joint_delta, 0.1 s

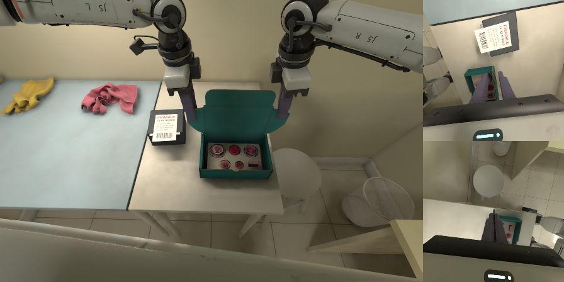R joints 91 22 -93 76 -94 95 -41, 539 -146 169, 1 -15 -99, -99 -10 0, 3. L joints 105 27 -114 87 -72 70 -30, 511 113 168, 1 -10 -99, 99 10 0, 30. Torso joints 387. Base. Head 7 55. Camera 141 9 565, 57 7 -82, 13 -99 0

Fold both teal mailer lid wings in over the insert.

R500500500500500500500498 L500500500500500500500470 B500500500
